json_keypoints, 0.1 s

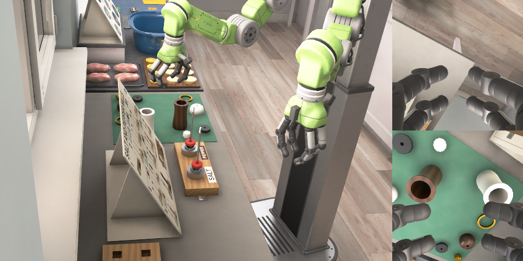R 488 -100 198, 3 -10 -99, 94 35 -1, 48, tips 18 -32 131, 18 32 131, -18 32 131, -18 -32 131. L 384 502 288, 0 0 -100, -26 97 0, 21, tips 18 18 147, 18 -18 147, -18 -18 146, -18 18 147. Base. Camera 994 1253 887, -36 -78 -51, -92 37 8
{"right": {"points": [484.6, -88.2, 317.5, 455.8, -112.2, 198.6, 519.5, -88.4, 197.8], "thumb": [18.3, -32.1, 130.7], "index": [18.4, 31.8, 130.6], "middle": [-18.4, 31.5, 130.7], "ring": [-18.4, -31.5, 130.6]}, "left": {"points": [384.2, 501.7, 407.7, 378.5, 521.5, 287.7, 389.1, 482.1, 287.6], "thumb": [18.3, 18.5, 146.6], "index": [18.4, -18.4, 146.9], "middle": [-18.4, -17.9, 146.4], "ring": [-18.4, 18.1, 146.6]}, "base": [0.0, 0.0, 0.000]}

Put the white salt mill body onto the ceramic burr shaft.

{"right": {"points": [529.6, -91.1, 290.1, 498.6, -105.8, 170.2, 563.7, -86.5, 170.2], "thumb": [18.3, -32.0, 130.6], "index": [18.4, 31.9, 130.5], "middle": [-18.4, 31.7, 130.7], "ring": [-18.4, -31.7, 130.7]}, "left": {"points": [384.8, 501.8, 407.4, 378.8, 521.8, 287.5, 389.6, 482.1, 287.4], "thumb": [18.3, 18.3, 146.6], "index": [18.4, -18.8, 146.2], "middle": [-18.4, -17.3, 146.4], "ring": [-18.4, 17.9, 146.6]}, "base": [0.0, -0.1, 0.000]}
